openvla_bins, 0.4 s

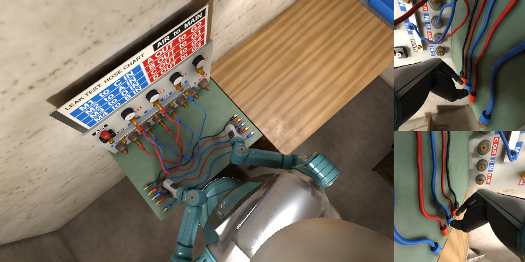R 211 -18 1255, 53 -28 80, -65 -74 17, 7, tips 15 31 125, 15 62 125, 6 44 74. L -171 299 1174, -60 54 59, 57 81 -15, 7, tips 15 -31 124, 16 -62 126, 7 -44 74. Base. Camera 2104, 0 -25 -97

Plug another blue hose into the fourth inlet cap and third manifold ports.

128 131 136 128 128 130 18 128 128 128 128 128 128 128 128 128 125 126 138 128 128 128 19 128 128 128 128 128 128 128 128 128 128 128 128
